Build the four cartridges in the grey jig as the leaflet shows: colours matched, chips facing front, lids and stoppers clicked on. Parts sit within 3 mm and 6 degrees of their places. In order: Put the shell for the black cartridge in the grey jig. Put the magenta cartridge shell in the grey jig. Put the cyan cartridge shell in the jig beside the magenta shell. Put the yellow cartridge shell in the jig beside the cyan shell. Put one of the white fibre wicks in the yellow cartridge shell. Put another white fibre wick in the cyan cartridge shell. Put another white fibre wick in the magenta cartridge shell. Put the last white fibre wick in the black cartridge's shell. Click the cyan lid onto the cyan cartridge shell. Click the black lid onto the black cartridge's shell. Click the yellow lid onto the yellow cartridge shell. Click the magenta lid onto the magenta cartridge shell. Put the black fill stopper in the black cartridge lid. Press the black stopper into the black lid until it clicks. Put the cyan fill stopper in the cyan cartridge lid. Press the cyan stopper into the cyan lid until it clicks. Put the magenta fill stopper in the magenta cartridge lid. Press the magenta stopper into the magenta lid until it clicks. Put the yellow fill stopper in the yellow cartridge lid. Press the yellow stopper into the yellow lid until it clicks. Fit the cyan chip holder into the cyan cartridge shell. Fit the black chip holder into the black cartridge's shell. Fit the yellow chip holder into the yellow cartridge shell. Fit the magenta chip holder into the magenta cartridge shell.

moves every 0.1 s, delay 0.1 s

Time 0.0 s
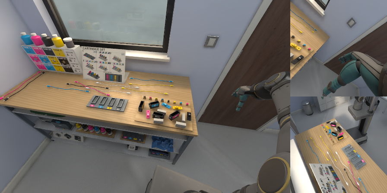C546 R607600336500600500536500593080t513490603i518589604m503590605e553548249

hold
B501502501
B502509502
R500500501 B505517504
B508526506
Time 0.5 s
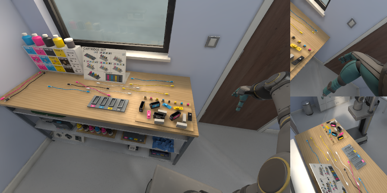C546 R602601339500600500535500594080t513490603i518589604m503590605e549549251

B510534508
B511542510
B513549512
B515554514
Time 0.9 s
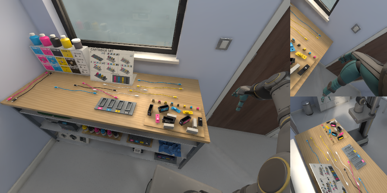C547 R604600340500600500535500594080t513490603i518589604m503590605e553548251

B517559515
B518563516
B518566516
B518567516
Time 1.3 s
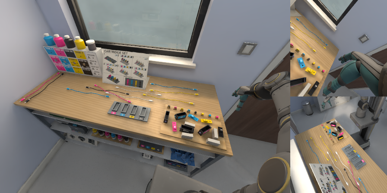C546 R604598346500600500535500594080t513490603i518589604m503590605e553546256

B518567517
B518567517
B518565516
B518561515
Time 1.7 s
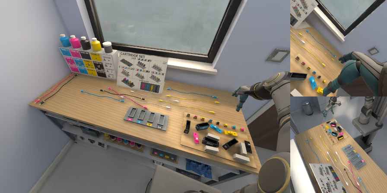C546 R603600341500600500536500593080t513490603i518589604m503590605e552548251

B516557514
B514551512
B513545511
B511538510
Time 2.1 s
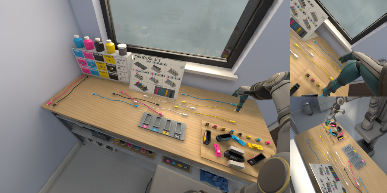C545 R604598344500600500534500594080t513490603i518589604m503590605e554546254

B509531508
B506522505
B504513503
hold
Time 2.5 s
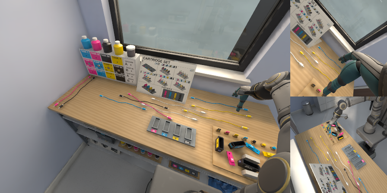C546 R608603338500600500537500593080t513490603i518589604m503590605e554551250

hold
hold
hold
hold
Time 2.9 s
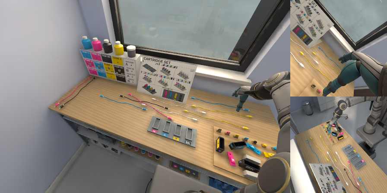C545 R606600340500600500536500593080t513490603i518589604m503590605e552548253

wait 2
R501502500
R501507500e500507500
R501514500e500515500
R500523500e500523500
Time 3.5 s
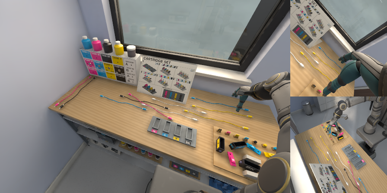C545 R606601340500600500536500593080t513490603i518589604m503590605e553548253

R500530501e500527500
R500533501e500528500
R501532500e500528500
R501530500e500528500
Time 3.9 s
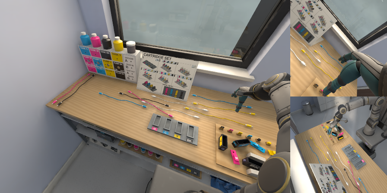C546 R606603339500600500536500593080t513490603i518589604m503590605e552548252

R501528500e500528500
R500528500e500528500
R500527500e500528500
R500528500e500528500
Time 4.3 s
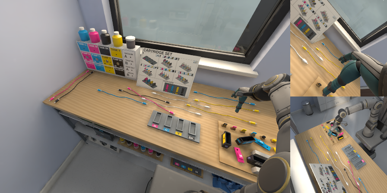C545 R605601341500600500536500593080t513490603i518589604m503590605e551545254

R501528500e500528500
R501528501e500528500
R501527501e500528500
R501524500e500528500
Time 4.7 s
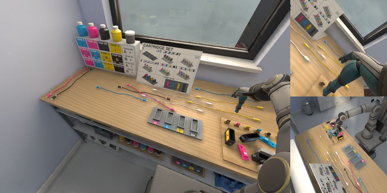C546 R607604339500600500535500594080t513490603i518589604m503590605e554548251

R500519500e500527499
R500512500
hold
hold
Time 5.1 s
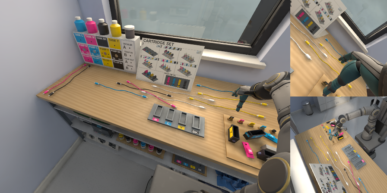C547 R606602338500600500537500593080t513490603i518589604m503590605e552550251

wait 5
Ri501500500m501500500
Ri502500500m502500500
hold
hold
hold
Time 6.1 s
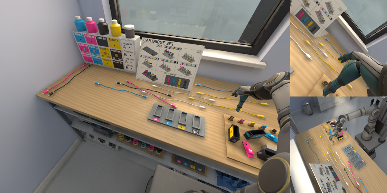C547 R606602338500600500537500593080t513490603i520589604m505590605e552550251

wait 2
R504500493t500504501i500492501m500495500
R508500483t500510501i500487501m500489500
R515500468500502500500t500511501i500486501m500488500
R521499454500503500500t500513500i500489500m500488500
R526500442500504500500t500511500i500489500m500488500
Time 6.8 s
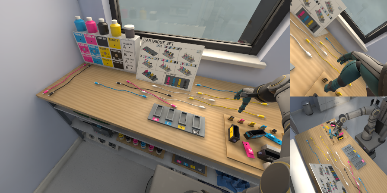C547 R608602334500600500537500593068t513498605i520577606m505581605e551549249

R529500434500504500500t500511500i500489500m500488500
R530502430500504500500t500512500i500494500m500488500
R531506429499505500500t500506500i500499500m500498500
R530515430499505501500t500500499i500498500m500499500
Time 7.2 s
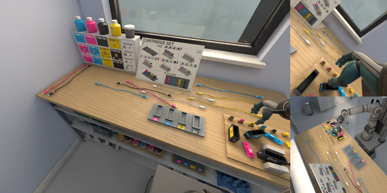C547 R617602315500600501541499591042t513511605i520565606m505567605e548549240

R528525435499505501500t500503500i500497500m500498500
R523536447499504500500t500505499i500496499m500495499
R517544461499504500500t500501500i500498500m500498500
R510542477t500503500i500498500m500498500
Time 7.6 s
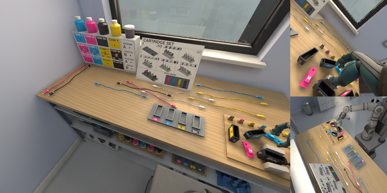C547 R625608294500600500546500589035t513515604i520563605m505563605e546549236

R505534488t500509499i500495499m500495499
R502521495t500502500i500499500m500499500
R501511499t500499500i500502500m500501500
hold
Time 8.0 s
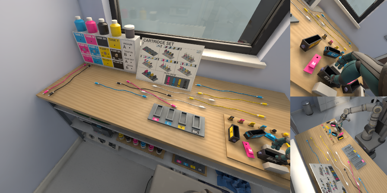C547 R628620287500600500548500588025t513521604i520559605m505560605e548549238

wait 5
R501500501
hold
hold
hold
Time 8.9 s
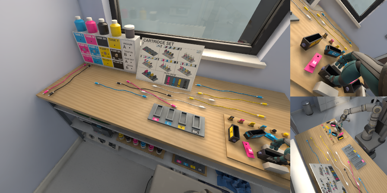C547 R628621288500600500548500588032t513517604i520562605m505562605e548549238

R500508501
R500515502
R500519501
R500518501
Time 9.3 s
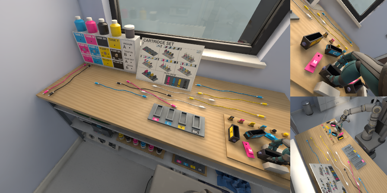C547 R628624288500600500548500588032t513517604i520562605m505562605e549549239

hold
hold
hold
R501501500
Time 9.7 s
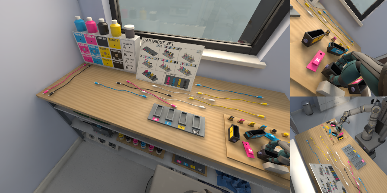C547 R628627288500600500548500588032t513517604i520562605m505562605e550549240

hold
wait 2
Rt500504500i500496500m500496500
Ri500495500
Rm500495500
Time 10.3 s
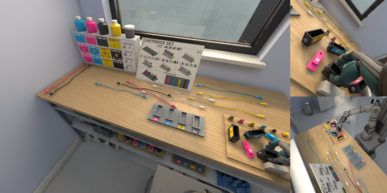C547 R628627288500600500548500588031t513518604i520562605m505562605e550549241

Rt500503500i500495500m500495500
Rt500503500i500495500m500495500
Rt500498500i500497500m500501500
Rt500506499i500498499m500498499
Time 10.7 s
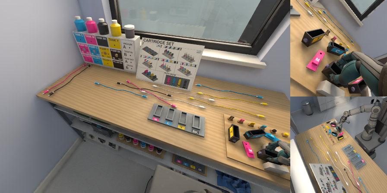C547 R628627288500600500548500588023t513520604i520556606m505556605e550549241

Rt501514496i499495498m500495497
Rt502522493i499492497m500491496
Rt502519495
R500497501t502519494i499491497m499491497
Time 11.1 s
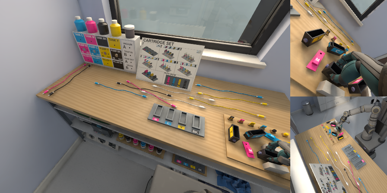C547 R628628288500600500548500588021t513522604i520556605m505556604e550549241

R500489501
R499477502
R496464504500501500500
R487458510500506500500
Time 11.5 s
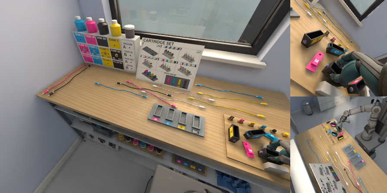C547 R628625288500600500548500588020t513523604i520556605m505556605e549549239

R472465521500516500500
R459476532500526500500
R452486538500533500500
R449492541501537499500
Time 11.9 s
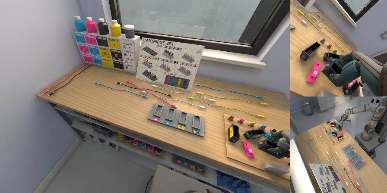C546 R622611294499600499558501581020t513523604i520556605m505556605e543547233

R449495541501539499500
R448498542501540499500
R448500542500540500500
R448501542501540500500
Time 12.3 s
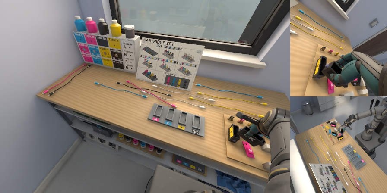C547 R605612306500600499586500551020t513523604i520556605m505556605e530551235

R448502542501540500500
R447504542500540500500
R447506542500540500500
R449508540501538500500e584500551
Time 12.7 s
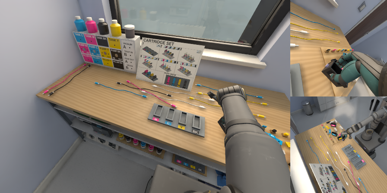C547 R588612319499600499600501509020t513523604i520556605m505556605e532550244

R453511538503534499500e584512558
R461517532502527499500
R473524522500518499500
R484523512
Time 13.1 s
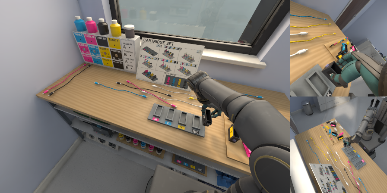C547 R573616331499600500596501471020t513523604i520556605m505556605e556552260

R493516505
hold
hold
hold
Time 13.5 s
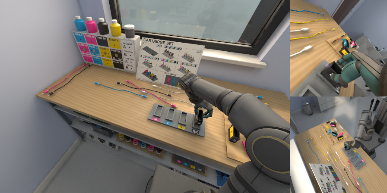C547 R569621334500600500593500463020t513523604i520556605m505556605e562555268

hold
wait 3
R501499499
hold
hold
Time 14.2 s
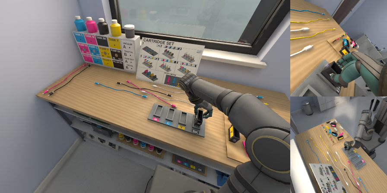C547 R569621334500600500593500464020t513523604i520556605m505556605e561555268

hold
Rt502518495m500491497
hold
hold
hold
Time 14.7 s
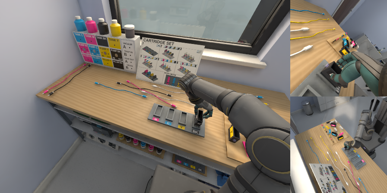C547 R569621334500600500593500464020t513522604i520556605m505556605e561555267

Rt502518494
hold
hold
hold
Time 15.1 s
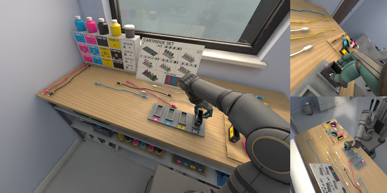C547 R569621334500600500593500464020t513523604i520556605m505556605e561555267

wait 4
R500501500
R500503499498499501500
R500505499497498501500
R500506499
R500507499
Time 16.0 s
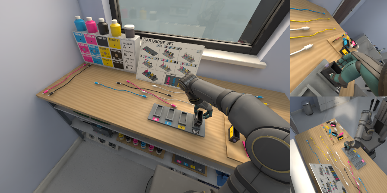C547 R569622334499600498593500464020t513523604i520556605m505556605e562555268

R500507499
R500507500
R500507500
R501508500
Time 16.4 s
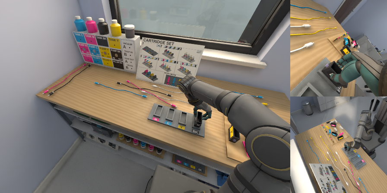C547 R569624334499600497594500465020t513523604i520556605m505556605e562556268

R501507500
hold
hold
hold
